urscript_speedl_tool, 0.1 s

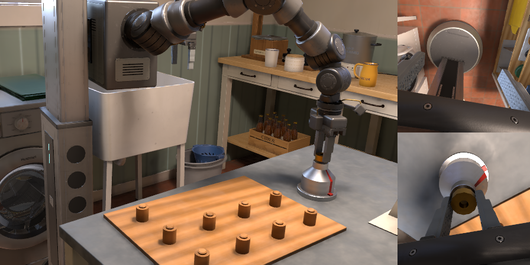R 365 420 1173, 0 100 0, 28 0 -96, 34. L -46 274 1686, 0 100 0, 53 0 -85, 110. Base. Camera 536, 2 30 95, 100 -6 0

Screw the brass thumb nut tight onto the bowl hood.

speedl(in_tool([0.000, 0.000, 0.000, 0.00, 0.00, 2.13]), a=5) # right
rq_move(198) # right
speedl(in_tool([0.000, 0.000, 0.000, 0.00, 0.00, 0.00]), a=5) # left
rq_move(0) # left
set_base([0.000, 0.000, 0.00])
